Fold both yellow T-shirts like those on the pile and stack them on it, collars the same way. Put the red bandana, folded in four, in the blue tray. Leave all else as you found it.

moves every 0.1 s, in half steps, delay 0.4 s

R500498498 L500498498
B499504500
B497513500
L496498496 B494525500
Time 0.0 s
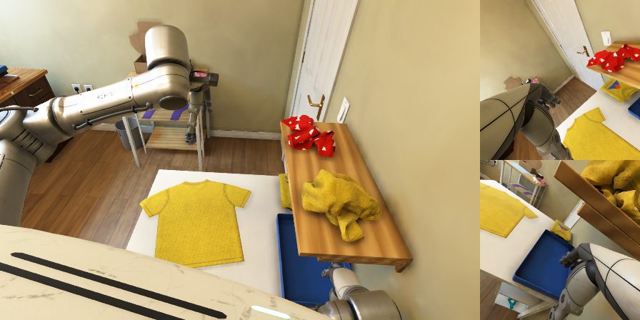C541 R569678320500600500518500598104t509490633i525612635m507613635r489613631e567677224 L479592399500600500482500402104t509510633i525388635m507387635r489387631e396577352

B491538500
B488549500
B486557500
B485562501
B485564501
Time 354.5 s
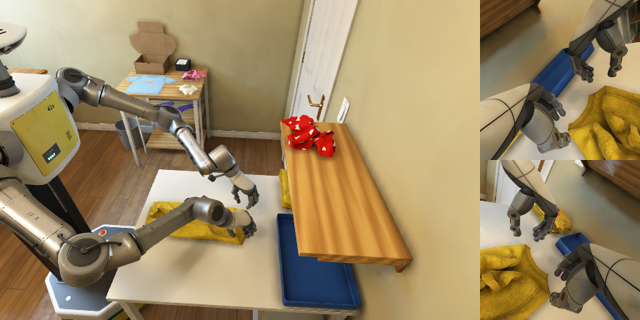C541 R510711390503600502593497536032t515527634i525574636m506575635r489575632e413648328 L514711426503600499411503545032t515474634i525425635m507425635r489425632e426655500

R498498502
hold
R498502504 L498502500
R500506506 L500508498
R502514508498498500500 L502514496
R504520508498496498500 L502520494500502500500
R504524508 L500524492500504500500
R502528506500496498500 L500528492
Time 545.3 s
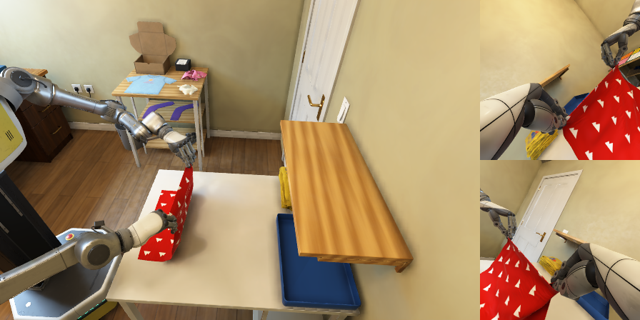C541 R453678374537581546572444541000t518547633i526555636m506552636r489547629e343643292 L456678449545582465435557550000t519445633i528437638m508446638r489448631e350669533

R542528498t505536480 L540528500500500500500t504467480
R540526498t505536480 L538526500t504467480
R538524498496500500500t505536480 L538524502502500500500t504467480
R536524500t505535479 L536522502t504467480
R536522500t505535479 L534522500500500500500t504467480
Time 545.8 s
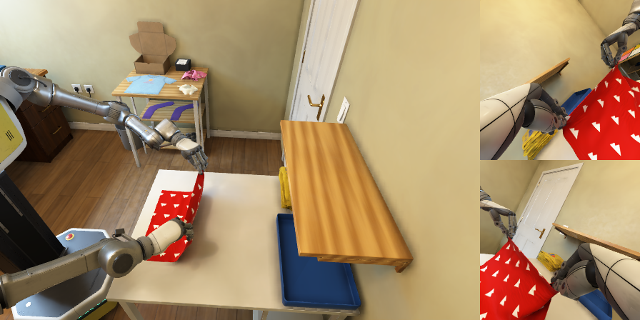C541 R465686373536581546572445542000t518548633i526555636m506552636r489547629e353639299 L468686449545583466434556550000t519445633i528437638m508446638r489448631e357667527

R534520498t505535480 L532524499500500502500t504467480
R532518497498500502500t505535480 L532520501t504467480
R528518499t505535480 L530516501t504467480
R526516499t505535480 L528516501t504467480
R524516499t505535480 L524514501t504467480
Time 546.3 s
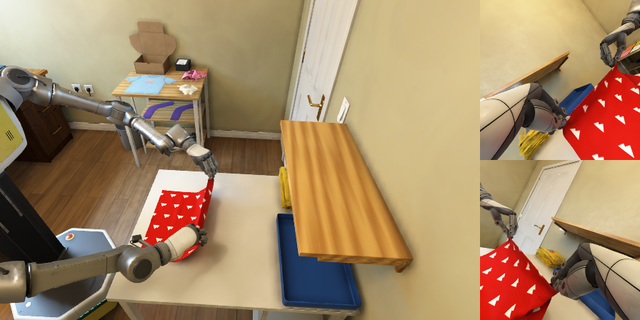C541 R475694373535582546572445543000t518548633i526555636m506552636r489547629e364634310 L479693448544583466434555551000t519445633i528437638m508445638r489448631e363662521

R522512499t505535480 L520512501t504467480
R518510499t505535480 L518510501t504467480
R512508501t505535480 L514508503t504467480
R504502502t505535480 L506502504t504467480
Rt505535480 Lt504467480
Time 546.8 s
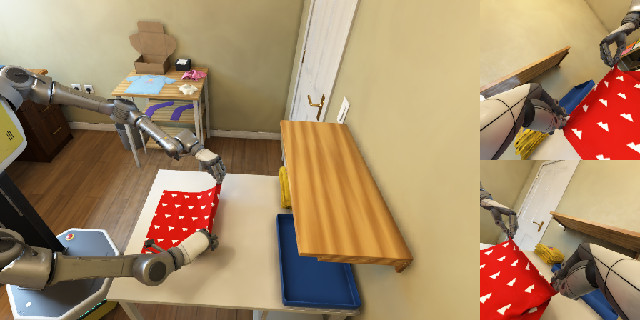C541 R484699372534582545572446543000t518548633i526555636m506552636r489547629e371634322 L487699447543584466433555551000t519445633i528437638m508446638r489448631e371656516

R494496498t505535480 Lt504467480
Rt505535480 Lt504467480
Rt505535480 Lt504467480
Rt505535480 L494496502t504467480
Rt505535480 Lt504467480
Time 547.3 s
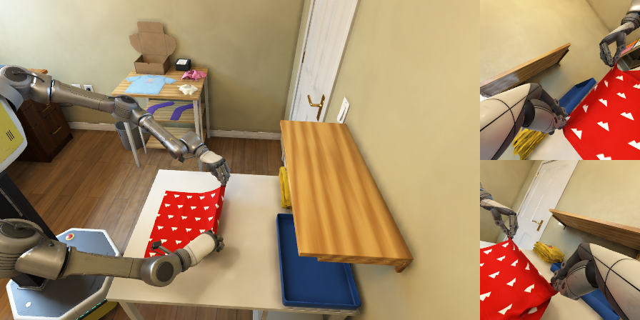C541 R488701373534582545572446543000t518548633i526555636m506552636r489547629e374636329 L491701448543584467434555551000t519445633i528437638m508446638r489448631e375651512

Rt505535480 Lt504467480
Rt505535480 Lt504467480
Rt505535480 Lt504467480
Rt505535480 Lt504467480
Rt505535480 Lt504467480
Rt505535480 Lt504467480
Rt505535480 Lt504467480
Rt505535480 Lt504467480
Rt505535480 Lt504467480
Rt505535480 Lt504467480
Rt505535480 Lt504466480
Rt505535480 Lt504467479
Rt505535480 Lt504467479
Rt505535480 Lt504466479
Rt505535480 Lt504466479
Rt505535480 Lt504466480
Rt505535480 Lt504466480
Rt505535480 Lt504466480
Rt505535480 Lt504466479
Rt505535480 Lt504466479
Rt505535480 Lt504466479
Rt505535480 Lt504466479
Rt505535480 Lt504466479
Rt505535480 Lt504466479
Rt505535480 Lt504466479
Rt505535480 Lt504466479
Rt505535480 Lt504466479
Rt505535480 Lt504466479
Rt505535480 Lt504466479
Rt505535480 Lt504466479
Rt505535480 Lt504466479
Rt505535480 Lt504466479
Rt505535480 Lt504466479
Rt505535480 Lt504466479
Rt505535480 Lt504466479
Rt505535480 Lt504466479
Rt505535480 Lt504466479
Rt505535480 Lt504466479
Rt505535480 Lt504466479
Rt505535480 Lt504466479
Rt505535480 Lt504466479
Rt505535480 Lt504466479
Rt505535480 Lt504466479
Rt505535480 Lt504466479
Rt505535480 Lt504466479
Rt505535480 Lt504466479
Rt505535480 Lt504466479
Rt505535480 Lt504466479
Rt505535480 Lt504466479
Rt505535480 Lt504466479
R490492500t505535480 L490492500t504466479
R486484499t505535480 L484484501t504466479
R480478499498500500500t505535480 L480476503502498500500t504466479
R476474501t505535480 L478472503t504466479
R474474501t505535480 L474472503t504466479
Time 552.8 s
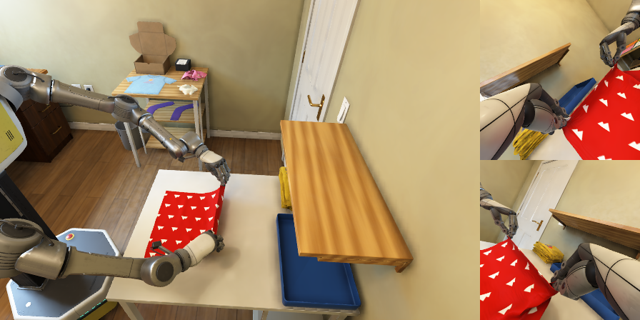C541 R488701372535582545572446543000t518548633i526555636m506552636r489547629e374637329 L491701448543584467434555551000t519446633i528438638m508445638r489448631e375651512

R472474501t505535480 L472474503t504466479
R468478503t505535480 L470478505t504466479
R464480504t505535480 L466478504t504466479
R458482504t505535480 L460480504t504466479
R454480504t505535480 L456480504500500500500t504466479
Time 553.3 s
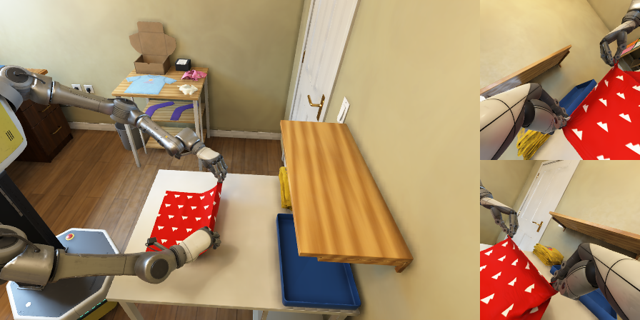C541 R484696373535583545572446543000t518548633i526555636m506552636r489547629e371632321 L487696448544584468433554551000t519446633i528438638m508445638r489448631e370656516

R450482506t505535480 L452480504t504466479
R448484506t505535480 L448482506t504466479
R446488506t505535480 L446488506t504466479
R446492508t505535480 L446492506t504466479
R444498507t505535480 L444498505t504466479
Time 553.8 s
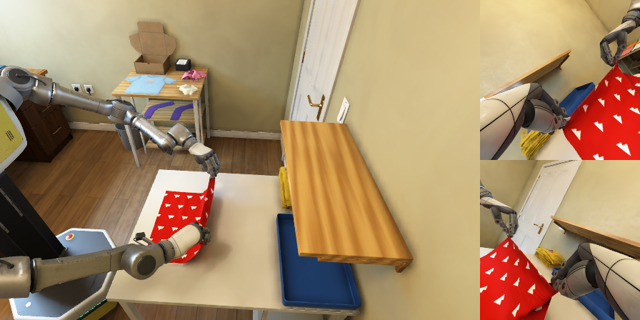C541 R476691374535583544573446543000t518548633i526555636m506552636r489547629e364633309 L479691449544584468433554550000t519446633i528438638m508445638r489448631e364661522

R442502507t505535480 L444504505498500500500t504466479
R442508507t505535480 L444508505t504466479
R442512507t505535480 L442512505t504466479
R444516507500500498500t505535480 L442514505500502498500t504466479
R446518506t505535480 L444518503498502498500t504466479
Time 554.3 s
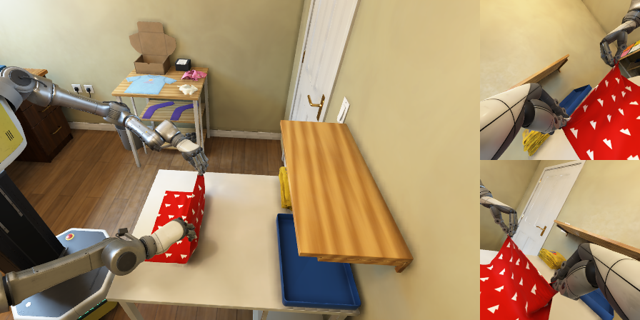C541 R463689375535583544573446543000t518548633i526555636m506552636r489547629e352642300 L466688450544584468432554550000t519446633i528438638m508445638r489448631e355668528

R448520506t505535480 L448520504t504466479
R452522506502500498500t505535480 L452522504498500498500t504466479
R456526506t505535480 L454526504t504466479
R456530506t505535480 L454530504t504466479
R460532506t505535480 L458530504t504466479
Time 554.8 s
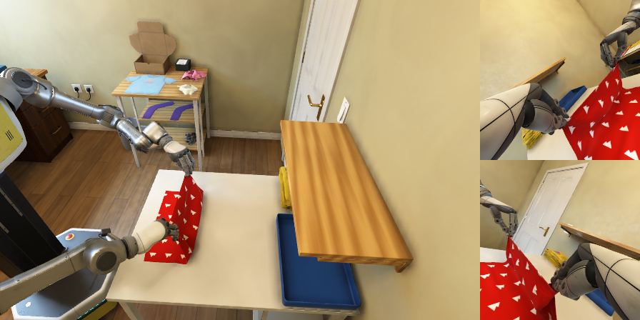C541 R449692377536582544572446543000t518548633i526555636m506552636r489547629e340654296 L452692451545583467433555550000t519446633i528438638m508445638r489448631e343676532

R462534506t505535480 L462534504t504466479
R466534504t505535480 L466536502498500498500t504466479
R470534505502500498500t505535480 L468536503t504466479
R474534503t505535480 L472532503t504466479
R476534503t505535480 L476532501t504466479
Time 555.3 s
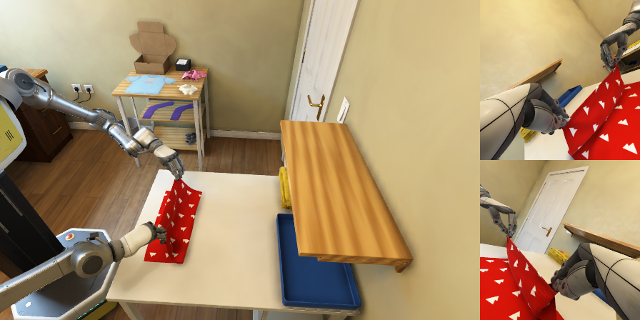C541 R439699378536582545572445542000t518548633i526555636m506552636r489547629e329665296 L441698452545583467434556549000t519446633i528439638m508445638r489448631e331683533

R480532503t505535480 L480532501t504466479
R484530503t505536480 L482532501t504466479
R486528501t505536480 L484528503t504466479
R486526501t505535480 L486526501t504466479
R488522501t505535479 L488524501t504466479
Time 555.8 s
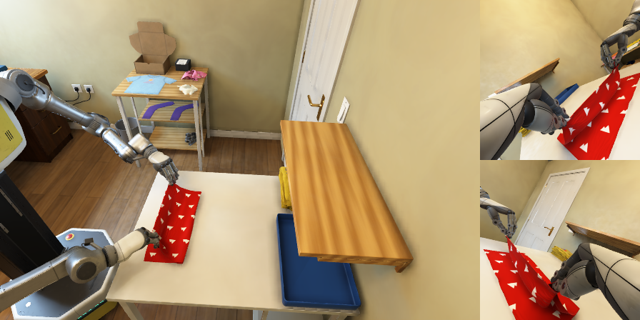C541 R431708379537581545571444542000t518548633i526555636m506552636r489547629e321673298 L433708453546582466434557549000t519446633i528439638m508445638r489448631e322689532

R490520502t505536479 L492520500t504466479
R494514502t505536480 L494514502t504466479
Rt505536480 Lt504465479
Rt505535480 Lt504465479
Rt505535479 Lt504465479
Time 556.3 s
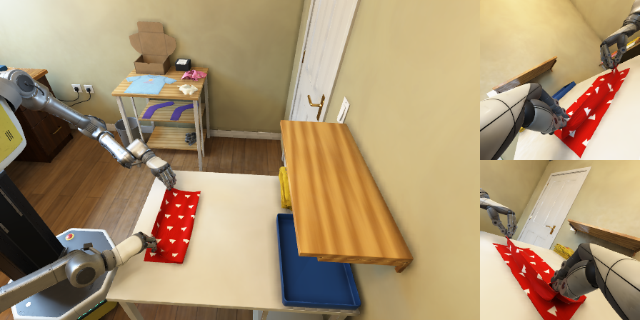C541 R428716379537581546571444542000t518548633i526555636m506552636r489547629e318677300 L429716453546582466434557549000t519446633i528439638m508445637r489448631e317692530

Rt505536479 Lt504465479
Rt505536480 Lt504465479
Rt505536480 Lt504465479
Rt505535480 Lt504466479
Rt505535479 Lt504466479
Rt505536479 Lt504465479
Rt505536480 Lt504465479
Rt505536480 L498498502t504466479
Rt505535480 Lt504466479
Rt505535479 Lt504466479
Rt505536479 Lt504465479
Rt505536480 Lt504465479
Rt505536480 Lt504466479
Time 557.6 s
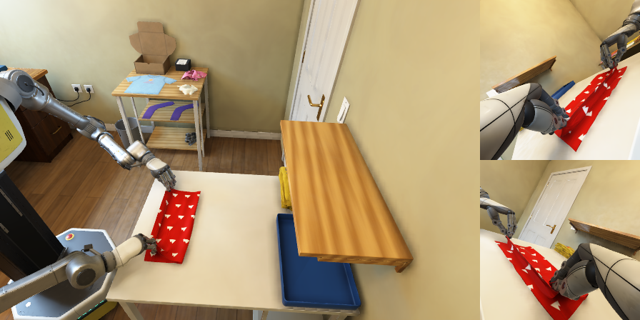C541 R427719379537581545572444542000t518548633i526555636m506552636r489547629e317678301 L429718453546582466434557549000t519446633i528439638m508446637r489448631e316692530

Rt505535480 Lt504466479
Rt505535479 Lt504466479
Rt505536479 Lt504465479
Rt505536480 Lt504465479
Rt505536480 Lt504466479
Rt505535480 Lt504466479
Rt505535479 Lt504466479
Rt505536479 Lt504465479
Rt505536480 Lt504465479
Rt505536480 Lt504465479
Rt505535480 Lt504466479
Rt505535479 Lt504466479
Rt505536479 Lt504466479
Rt505536480 Lt504466479
Rt505536480 Lt504466479
Rt505535480 Lt504466479
Rt505535479 Lt504466479
Rt505536479 Lt504466479
Rt505536480 Lt504466479
Rt505536480 Lt504466479
Rt505535480 Lt504466479
Rt505535479 Lt504466479
Rt505536479 Lt504466479
Rt505536480 Lt504466479
Rt505536480 Lt504466479
Rt505535480 Lt504466479
Rt505535479e512488493 Lt504466479
Rt505536479 Lt504466479
Rt505536480 Lt504466479
Rt505536480 Lt504466479
Rt505535480e512492499 Lt504466479
Rt505535479 Lt504466479
R498500500t505536479 L500498500t504466479
R504492500504504500500t505536480 L506492500t504466479
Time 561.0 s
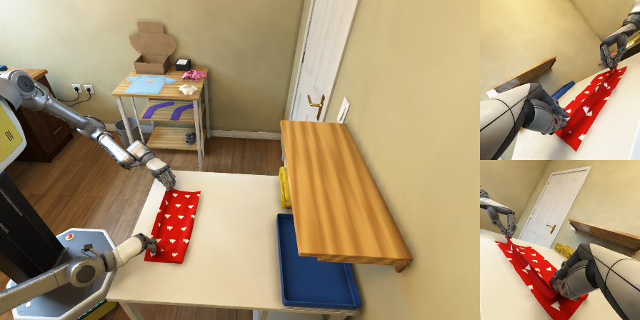C541 R427719380537581545572444542000t518548633i526555636m506552636r489547629e318677300 L429718453546582466434557549000t519446633i528439638m508446637r489448631e316692530

R508488498508508502500t505536480 L510486500t504466479
R510484498510510502500t505536480 L512484501t504466479
R514484499510510502500t505536479 L512482499t504466479
R516482501510512502500t505536479 L514482499t504466479
R516482501510514502500t505536479e501514516 L516480499t504465479
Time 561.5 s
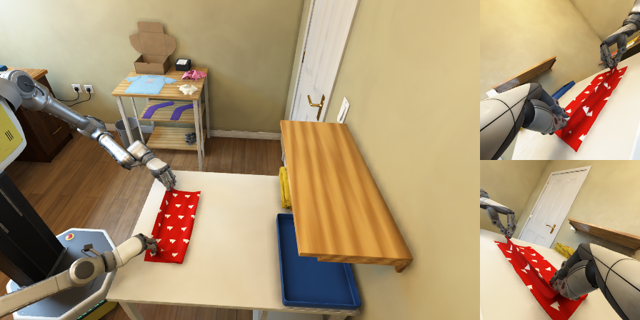C541 R427718379538581546572444540000t518548633i526555636m506552636r489547629e319676300 L429718453546582466434557549000t519446633i528439637m508446637r489448631e316692530

R516480499512516503500t505536479e501516518 L520478499t504465479
R518478497514516503500t505536479 L520478499t504465479
R522478499514518503500t505536479 L522478499502500502500t504465479
R524478499514518503500t505536479 L522476499t504465479
R524476499516518503500t505536479 L524476499t504465479
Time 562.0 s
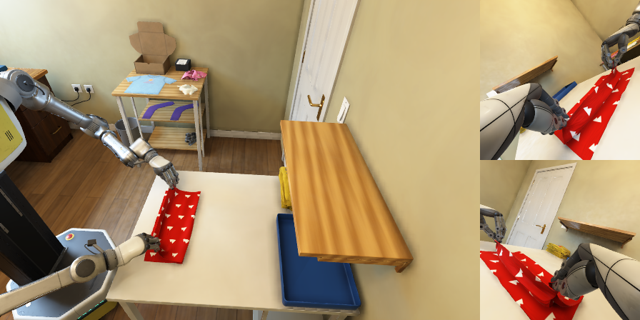C541 R432714379540577549577443528000t518548633i526555636m506552636r489547629e319679303 L433714453546582466434557549000t519446633i528439637m508446637r489448631e321690531

R524476499516520503500t505535479 L526476499t504465479
R526476499516522503500t505535479 L528476499500502500500t504465479
R528476499516522503500t505535479 L530476499t504465479
R530478499516522503500t505535480 L532474499t504465479
R534478498518522505500t505535480 L532474499t504465479
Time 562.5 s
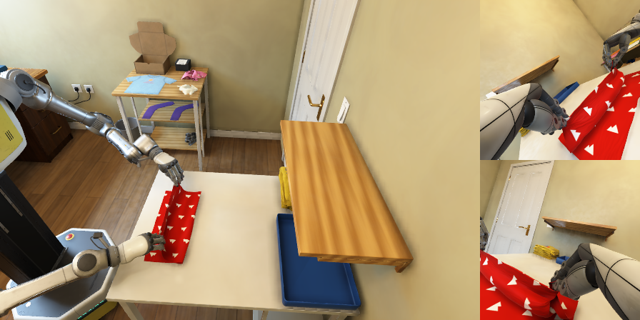C541 R437709379545573551581442510000t518548633i526555636m506552636r489547629e318684308 L439709452545583467433556549000t519446633i528439637m508446637r489448631e328686531

R538476498518520505500t505535480 L536474498t504465479
R542472498516520503500t505535480 L542472498t504465479
R548472498516522503500t505535480e532510551 L548472498t504465479
R550472498516522503500t505535480 L552470498502500502500t504465479
R552474496516522503500t505535480 L552470498t504465479
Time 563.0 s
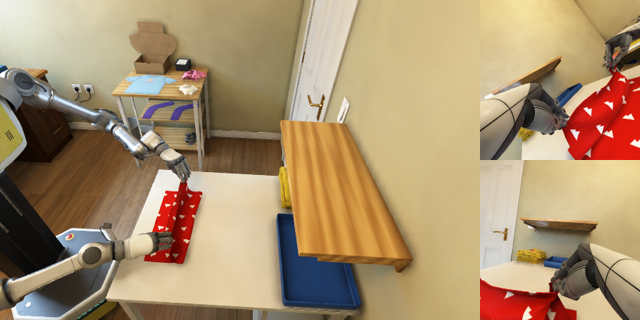C541 R446703378553566553583446484000t518548633i526555636m506551636r489547629e320690319 L448703452545583466434556550000t519447633i528439638m508446637r489448631e337681532

R552474496516522503500t505535480 L552470498t504465479
R548474498518522503500t505535480 L548472498t504465479
R544476498518522505500t505535480 L544474498t504465479
R536482500518524505500t505535480e531500563 L536480498t504465479
R526486499516522505500t505535480e526498555 L526484497t504465479
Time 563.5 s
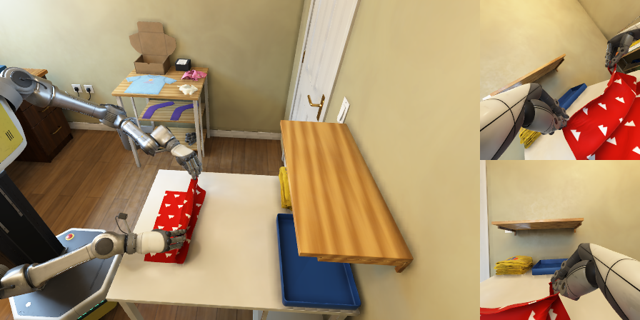C541 R458697377560561552580452463000t518548633i526555636m506551636r489547629e328692331 L460696451544584467433555550000t519447633i528439637m508446637r489448631e350672530

R512490501516520503500t505535480e514502547 L512490499t504465479
R500496500514518503500t505535480e505502532 L500494500t504465479
R486504501510514502500t505535480e495506520 L488504499t504465479
R478510501508510500500t505535480e488510509 L476510499t504465479
R468516501506510500500t505535480e480512499 L466518500t504465479
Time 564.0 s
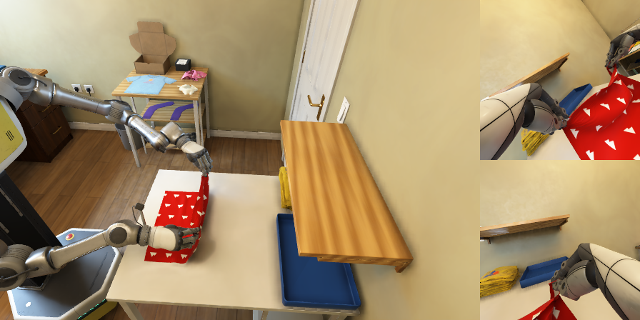C541 R471691376568555549572464440000t518548633i526555636m506550636r489547629e335693346 L472691451544584467433555550000t519447633i528439637m508446637r489448631e359664527

R462520500508510502500t505535480e474512491 L460522502t504465479
R456526500508510502500t505535480e471512487 L454526500t504465479
R452528502508508500500t505535480e466516488 L452530500t504465479
R450528502506508500500t505535480e462518496 L452530502t504465479
R452528502506508502500t505535480e464516496 L450530502498500498500t504465479
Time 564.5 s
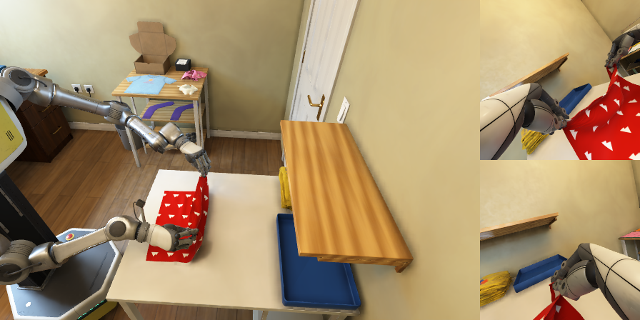C541 R469693377573552546565471429000t518548633i526555636m506550635r489547629e333695349 L470692451544584467433555550000t519447633i528439637m508446637r489448631e356667528

R454526502508508502500t505535480e468512493 L452528502t504465479
R456526502508508502500t505535480e468512499 L456530502t504465479
R460524500506506502500t505535480e468512505 L462526500t504465479
R464520500506506500500t505535480e476508497 L464524500t504465479
R466518500506506500500t505535480e481504485 L466522500t504465479
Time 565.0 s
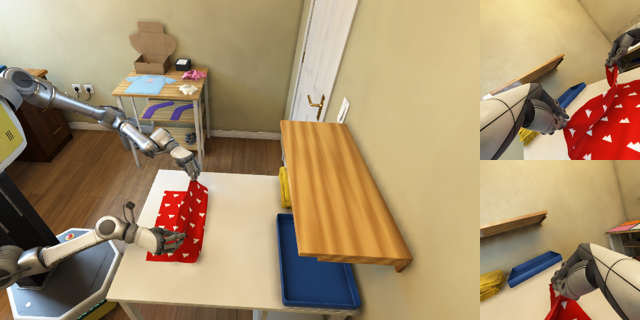C541 R456700377576550542558477422000t518548633i526555636m506550635r489547629e322700347 L457700452544583467433555550000t519447633i528439637m508446637r489448631e345676530

R468518501t505535480 L466522500t504465479
R468518501504504502500t505535480 L468520499t504465479
R468516501504504502500t505535480 L470520499500500498500t504465479
R470516501504504500500t505535480 L470522501t504465479
R472514501504504500500t505535480 L472520501t504465479
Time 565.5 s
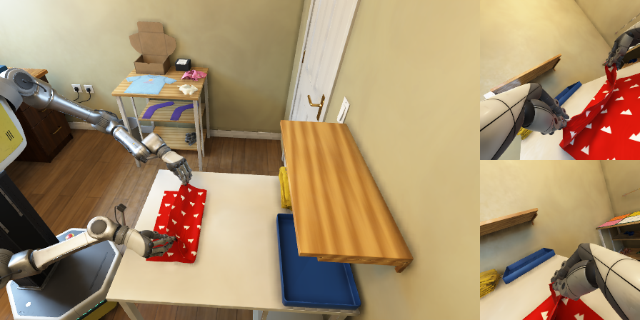C541 R446706377578548540553482417000t518548633i526555636m506550635r489547629e314702345 L447708453545583466434556550000t519447633i528439637m508446637r489448631e336683530

R472514501504506500500t505535480 L474518501t504465479
R474512501504504500500t505535480e482504503 L474516501t504465479
R474514501504504502500t505535480e486502491 L474516501t504465479
R476512499t505535480e491500488 L476516499498500500500t504465479
R478512499502504500500t505535480e491500488 L478516499t504465479
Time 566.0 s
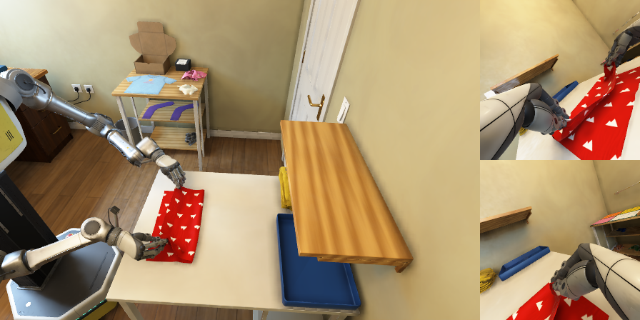C541 R439711378579548539551485415000t518548633i526555636m506550635r489547629e307705347 L440713453545583466434556550000t519447633i528439637m508446637r489448631e327687530

R478510501504504500500t505535480e490498490 L480514499t504465479
R480508501t505535480e490500496 L482512501t504465479
R482506501502502500500t505535480e488502501 L484510499t504465479
R484508499502502500500t505535480 L484510499t504465479
R486506499502502500500t505535480 L486508499t504465479
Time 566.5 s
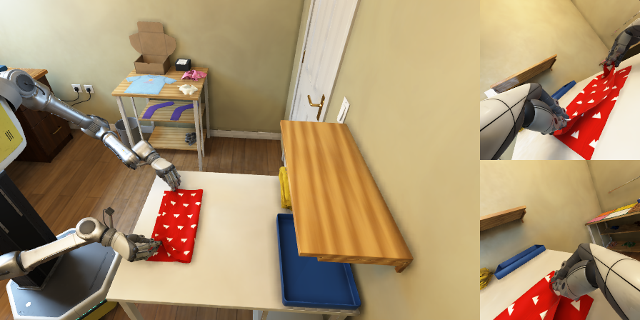C541 R433715378580548537548488413000t518548633i526555636m506550635r489547629e302705346 L434718453545582466434557549000t519447633i528439638m508446637r489448631e321690530

Rt505535480 L492504500500500498500t504465479
Rt505535480 Lt504465479
Rt505535480 Lt504465479
Rt505535480 Lt504465479
Rt505535480 Lt504465479
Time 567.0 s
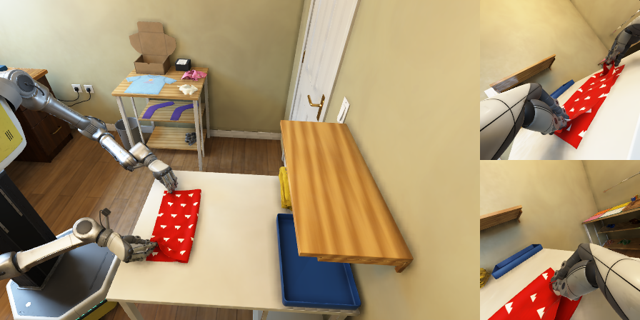C541 R428717378580547536546490412000t518548633i526555636m506550635r489547629e298706346 L430721453545582466434557549000t519447633i528439637m508446637r489448631e317692529

Rt505535480 Lt504465479
Rt505535480 Lt504465479
Rt505535480 Lt504465479
Rt505535480 Lt504465479
Rt505535480 Lt504465479
Rt505535480 Lt504465479
Rt505535480 Lt504465479
Rt505535480 Lt504465479
Rt505535480 Lt504465479
Rt505535480 Lt504465479
Rt505535480 Lt504465479
Rt505535480 Lt504465479
Rt505535480 Lt504465479
Rt505535480 Lt504465479
Rt505535480 Lt504465479
Rt505535480 Lt504465479
Rt505535480 Lt504465479
Rt505535480 Lt504465479
Rt505535480 Lt504465479
Rt505535480 Lt504465479
Rt505535480 Lt504465479
Rt505535480 Lt504465479
Rt505535480 Lt504465479
Rt505535480 Lt504465479
Rt505535480 Lt504465479
Rt505535480 Lt504465479
Rt505535480 Lt504465479
Rt505535480 Lt504465479
Rt505535480 Lt504465479
Rt505535480 Lt504465479
Rt505535480 Lt505465479
Rt505535480 Lt505464479
Rt505535480 Lt504465479
Rt505535480 Lt505465479
Rt505535480 Lt505464479
Rt505535480 Lt505464479
Rt505535480 Lt505464479
Rt505535480 Lt505464479
Rt505535480 Lt505464479
Rt505535480 Lt505464479
Rt505535480 Lt505464479
Rt505535480 Lt505464479
Rt505535480 Lt505464479
Rt505535480 Lt505464479
Rt505535480 Lt505464479
Rt505535480 Lt505464479
Rt505535480 Lt505464479
Rt505535480 Lt505464479
Rt505535480 Lt505464479
Rt505535480 Lt505464479
Rt505535480 Lt505464479
Rt505535480 Lt505464479
Rt505535480 Lt505464479
Rt505535480 Lt505464479
Rt505535480 Lt505464478
Rt505535480 Lt505464478
Rt505535480 Lt505464478
R498500498t505535480 Lt505464479
R494500494t505535480 L494498500t505464479
R492500490t505535480 L492500498t505464478
R491500488t505535480 L490500498t505464478
R493500488t505535480 L490500498t505464478
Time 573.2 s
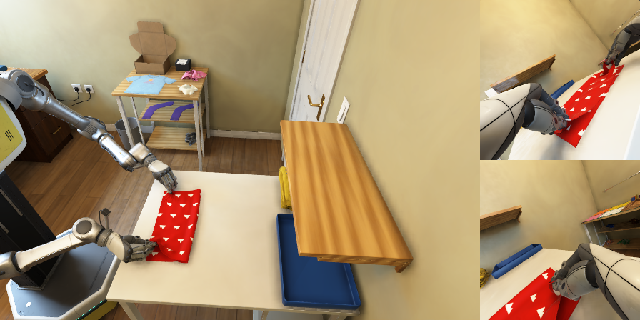C541 R428717378580547536546490412000t518548633i526555636m506550635r489547629e298706346 L430722453546582466434557549000t519447633i528439637m507447637r489448631e317692529

R494500492t505535480 Lt505464479
Rt505535480 Lt505464479
Rt505535480 Lt505464478
Rt505535480 Lt505464478
Rt505535480 L498498498t505464478
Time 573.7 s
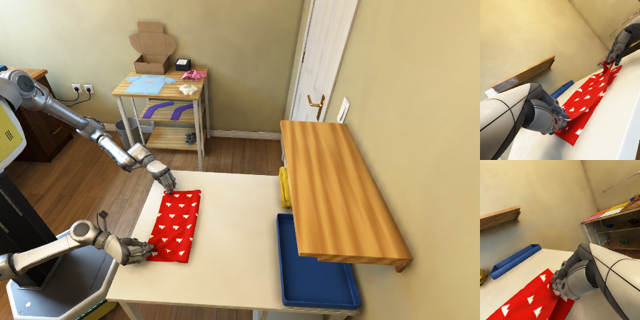C541 R427718376580547536546490412000t518548633i526555636m506550635r489547629e296706344 L428722453546582466434557549000t519447633i528439637m507447637r489448631e315693529

Rt504534480i492475487m500489493 Lt504465480m498514492
Rt502523488i495483492m500497496r500506501 Lt502477488i494519492m499506496r500495501
Rt499500497i499503499m501512500r500512502 Lt498502498i497501498m500492498r500488501
Rt497483501i498515500m502518500r500524503 Lt497520500i498490498m501483499r500483501
Rt496479502i497515499m501516500r500518501 Lt496525501i498488499m500483500r500488499
Rt496480503i498514499m501514501r500513500 Lt496526502i499491498m499484501r500491499
Rt499493501i499506500m500506501 Lt498510501i500497499m500494500r500495499
